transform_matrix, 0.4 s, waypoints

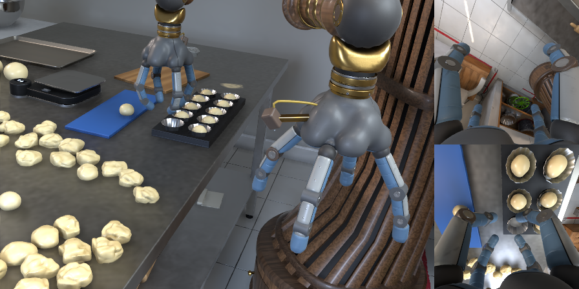R 661 17 78, 0 0 -100, -21 98 0, 61, tips 0 -41 179, 41 0 179, 0 40 179, -41 0 179. L 533 677 165, 0 0 -100, 71 -71 0, 195, tips 0 110 179, 110 0 179, 0 -110 179, -110 0 179. Base. Camera 887 1231 543, -27 -86 -42, -96 26 9
right matrix: -0.977 -0.213 -0.001 0.661 -0.213 0.977 -0.001 0.017 0.002 -0.001 -1.000 0.078; gripper: 0.061; thumb: 0.000 -0.041 0.179; index: 0.041 0.000 0.179; middle: 0.000 0.040 0.179; ring: -0.041 0.000 0.179
left matrix: 0.707 0.707 -0.004 0.533 0.707 -0.707 0.001 0.677 -0.002 -0.003 -1.000 0.165; gripper: 0.195; thumb: 0.000 0.110 0.179; index: 0.110 0.000 0.179; middle: 0.000 -0.110 0.179; ring: -0.110 0.000 0.179
base: 0.000 0.000 0.000

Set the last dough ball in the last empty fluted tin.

right matrix: -0.977 -0.212 0.002 0.754 -0.212 0.977 -0.002 -0.070 -0.001 -0.002 -1.000 0.066
left matrix: 0.707 0.707 -0.004 0.533 0.707 -0.707 0.001 0.678 -0.002 -0.004 -1.000 0.165
